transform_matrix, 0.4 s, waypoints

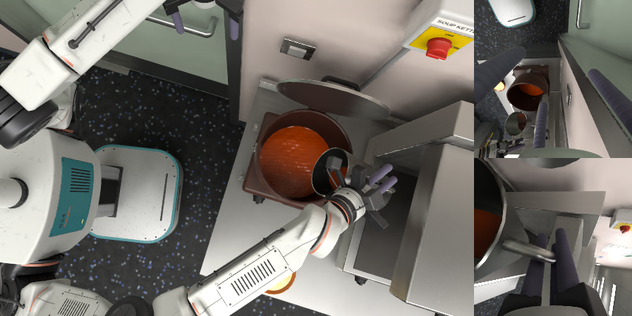R 885 135 450, 71 55 -44, -18 75 63, 19. L 456 419 524, 0 0 -100, 0 100 0, 116. Camera 552 51 1248, -1 10 -99, 99 11 1
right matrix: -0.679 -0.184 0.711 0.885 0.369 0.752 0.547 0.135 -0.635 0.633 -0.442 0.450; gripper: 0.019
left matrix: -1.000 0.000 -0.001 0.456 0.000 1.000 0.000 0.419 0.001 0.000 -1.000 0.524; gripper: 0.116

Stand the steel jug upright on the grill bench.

right matrix: -0.702 -0.161 0.694 0.889 0.377 0.743 0.553 0.135 -0.605 0.649 -0.461 0.451; gripper: 0.000
left matrix: -1.000 0.000 -0.001 0.455 0.000 1.000 0.001 0.418 0.001 0.001 -1.000 0.524
